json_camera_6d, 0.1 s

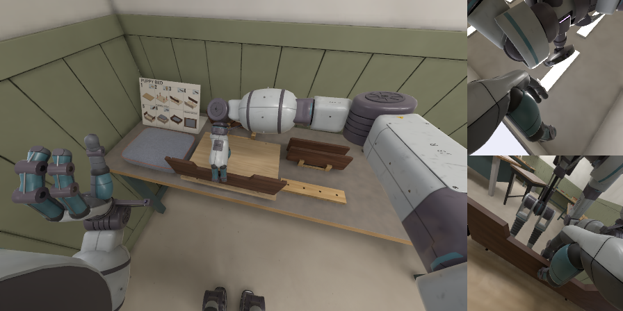R -47 80 637, -1 73 68, -18 67 -72, 9, tips 23 41 153, 34 72 155, 8 70 154. L -264 -7 260, 14 -94 -30, -22 -33 92, 69, tips 21 -13 153, 34 -103 154, 9 -103 154. Base. Head 5 50. Camera 1526, 0 -64 -77
{"right": {"position": [-0.047, 0.080, 0.637], "rotation": [0.983, 0.133, -0.126, -0.182, 0.669, -0.720], "gripper": 0.009, "thumb": [0.023, 0.041, 0.153], "index": [0.034, 0.072, 0.155], "middle": [0.008, 0.070, 0.154]}, "left": {"position": [-0.264, -0.007, 0.260], "rotation": [0.966, 0.065, 0.249, -0.215, -0.326, 0.920], "gripper": 0.069, "thumb": [0.021, -0.013, 0.153], "index": [0.034, -0.103, 0.154], "middle": [0.009, -0.103, 0.154]}, "base": [0.000, 0.000, 0.000], "head": [0.086, 0.872]}

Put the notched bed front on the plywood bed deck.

{"right": {"position": [-0.041, 0.082, 0.636], "rotation": [0.985, 0.121, -0.127, -0.175, 0.671, -0.720], "gripper": 0.000, "thumb": [0.027, 0.078, 0.137], "index": [0.031, 0.055, 0.148], "middle": [0.007, 0.055, 0.146]}, "left": {"position": [-0.264, -0.008, 0.260], "rotation": [0.966, 0.066, 0.248, -0.214, -0.325, 0.921], "gripper": 0.069, "thumb": [0.021, -0.014, 0.153], "index": [0.033, -0.103, 0.154], "middle": [0.009, -0.103, 0.154]}, "base": [0.000, 0.000, 0.000], "head": [0.087, 0.872]}
